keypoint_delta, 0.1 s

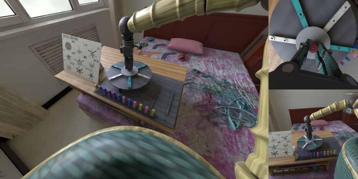R -36 372 542, 0 100 -1, -10 -1 -99, 25. Camera 523, 0 76 65, 100 0 0

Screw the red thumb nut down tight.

R500500500498500515503500486
